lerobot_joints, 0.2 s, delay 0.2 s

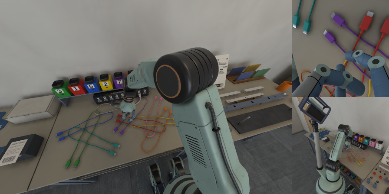R joints -20 27 97 20 59 49, 387 245 72, -31 27 -91, 70 -59 -41, 26, tips 0 28 102, 15 9 147, -15 9 147. Torso joints 146. Base. Camera 60 191 644, 64 -16 -75, -24 -97 0
{"j1.pos": -20.4, "j2.pos": 26.8, "j3.pos": 96.7, "j4.pos": 19.7, "j5.pos": 59.2, "j6.pos": 48.6, "grip.pos": 18, "thumb_x.pos": 0.0, "thumb_y.pos": 27.9, "thumb_z.pos": 101.9, "index_x.pos": 14.9, "index_y.pos": 8.8, "index_z.pos": 146.6, "middle_x.pos": -15.0, "middle_y.pos": 8.9, "middle_z.pos": 146.8, "t1.pos": 146.4, "forward.pos": 0.0, "left.pos": 0.0, "turn_left.pos": 0.0}

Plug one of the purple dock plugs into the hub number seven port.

{"j1.pos": -22.0, "j2.pos": 25.4, "j3.pos": 104.0, "j4.pos": 24.1, "j5.pos": 50.4, "j6.pos": 54.3, "grip.pos": 18, "thumb_x.pos": 0.0, "thumb_y.pos": 27.9, "thumb_z.pos": 101.5, "index_x.pos": 15.2, "index_y.pos": 9.0, "index_z.pos": 146.4, "middle_x.pos": -15.5, "middle_y.pos": 8.9, "middle_z.pos": 146.9, "t1.pos": 146.4, "forward.pos": 0.1, "left.pos": 0.0, "turn_left.pos": 0.0}
